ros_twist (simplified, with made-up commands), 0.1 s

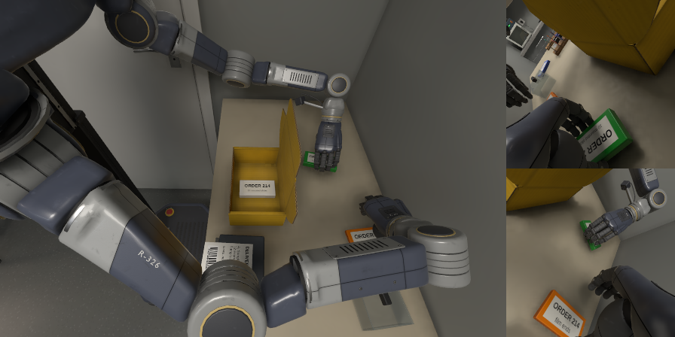R 659 -162 95, 34 4 -94, -12 99 0, 72, tips 15 3 125, 21 90 125, 4 91 125, -12 91 122, -28 92 108. L 594 101 28, 17 -5 -98, 30 95 0, 50, tips 16 -13 125, 21 -78 126, 4 -78 126, -12 -78 121, -28 -74 109. Base. Camera 344 -372 615, 3 60 -80, 100 -1 3

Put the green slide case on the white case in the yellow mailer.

right_twist: {linear: {x: 0.002, y: -0.004, z: -0.002}, angular: {x: 0.00, y: 0.00, z: 0.00}}
right_gripper: {position: 0.072}
right_thumb: {thumb_x: 0.000, thumb_y: 0.000, thumb_z: 0.000}
right_index: {index_x: 0.000, index_y: 0.000, index_z: 0.000}
right_middle: {middle_x: 0.000, middle_y: 0.000, middle_z: 0.000}
right_ring: {ring_x: 0.000, ring_y: 0.000, ring_z: 0.000}
right_little: {little_x: 0.000, little_y: 0.000, little_z: 0.000}
left_twist: {linear: {x: -0.071, y: 0.107, z: 0.116}, angular: {x: 0.01, y: 0.01, z: 0.09}}
left_gripper: {position: 0.035}
left_thumb: {thumb_x: 0.000, thumb_y: 0.000, thumb_z: 0.000}
left_index: {index_x: 0.000, index_y: 0.000, index_z: 0.000}
left_middle: {middle_x: 0.000, middle_y: 0.000, middle_z: 0.000}
left_ring: {ring_x: 0.000, ring_y: 0.000, ring_z: 0.000}
left_little: {little_x: 0.000, little_y: 0.000, little_z: 0.000}
cmd_vel: {linear: {x: 0.000, y: 0.000}, angular: {z: 0.00}}
